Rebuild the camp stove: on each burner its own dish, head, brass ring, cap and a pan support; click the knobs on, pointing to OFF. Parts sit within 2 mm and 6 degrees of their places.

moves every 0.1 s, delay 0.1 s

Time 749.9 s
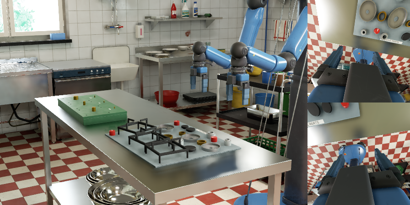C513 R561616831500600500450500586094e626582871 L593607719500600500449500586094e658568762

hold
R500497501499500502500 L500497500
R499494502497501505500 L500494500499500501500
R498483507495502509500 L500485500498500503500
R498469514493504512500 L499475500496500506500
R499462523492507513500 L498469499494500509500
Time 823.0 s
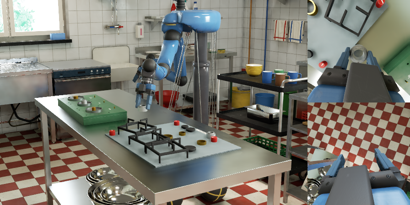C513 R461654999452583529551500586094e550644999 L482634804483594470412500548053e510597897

B535450501
B532454501
B529459500
B526463500
B523468501
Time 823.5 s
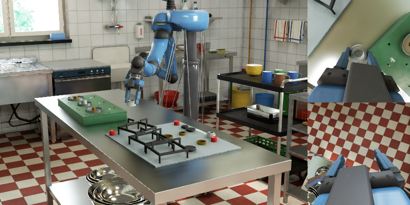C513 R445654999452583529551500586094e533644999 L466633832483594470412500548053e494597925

B519474501
B514480500
B510485500
B506491500
hold
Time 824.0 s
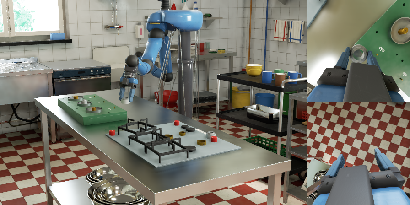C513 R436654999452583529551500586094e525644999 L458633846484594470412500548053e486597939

hold
L498501501
L494500505
L486499513
L477498520
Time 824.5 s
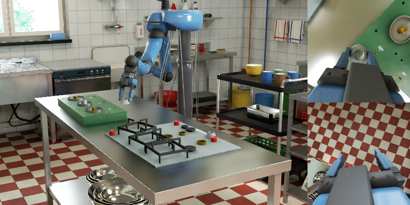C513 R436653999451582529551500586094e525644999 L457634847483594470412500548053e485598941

L469499527
L463499531
L460500533
L460500534
L460500535
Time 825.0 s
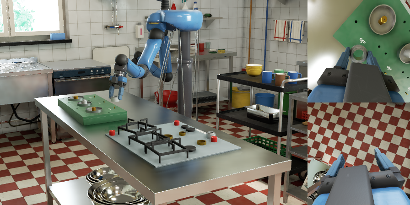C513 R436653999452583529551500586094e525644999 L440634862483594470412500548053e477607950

L459499535
L459499534
L460500534
L460500534
L460499534
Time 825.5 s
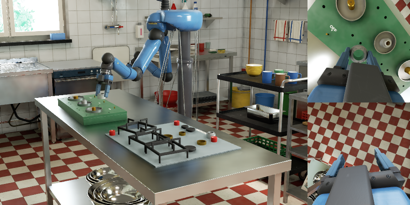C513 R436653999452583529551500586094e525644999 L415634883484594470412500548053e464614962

L460499534500501500500
L459499534
L459499534
L460499534
L461499534
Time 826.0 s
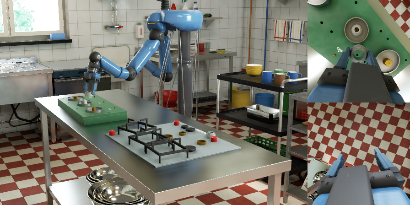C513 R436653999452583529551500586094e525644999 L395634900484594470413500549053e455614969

L463499532
L468499528
L473499523
L479500517
L485500512
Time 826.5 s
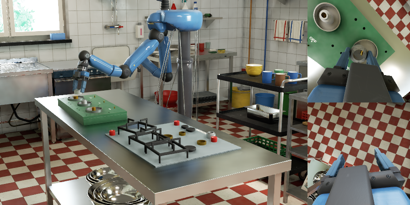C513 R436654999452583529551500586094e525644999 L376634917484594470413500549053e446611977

L491499507
L496500504
L499503502
L500505500
L501504500
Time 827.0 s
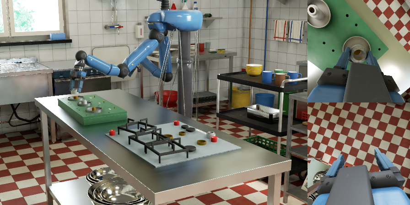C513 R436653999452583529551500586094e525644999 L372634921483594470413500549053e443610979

L501502500
hold
L500500500
hold
hold
hold
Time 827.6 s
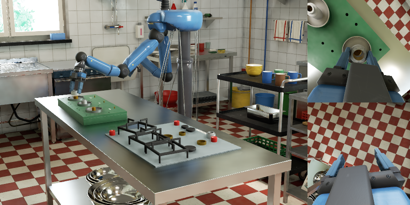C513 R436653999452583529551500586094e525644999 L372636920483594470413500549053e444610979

hold
hold
L500499501
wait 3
L502500499
L503501498
L502502498
L501503499
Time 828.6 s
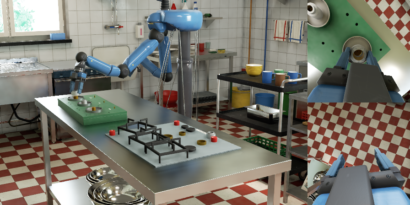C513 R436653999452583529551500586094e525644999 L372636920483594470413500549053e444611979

L501504500
L501505501
L500506501
L500507500
L500509501
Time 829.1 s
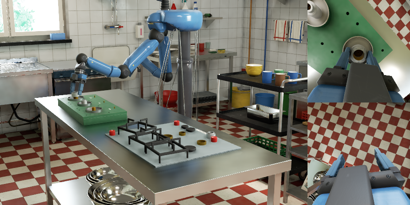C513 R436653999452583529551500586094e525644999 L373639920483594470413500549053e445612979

L500508501
L500506501
L500504501
hold
hold
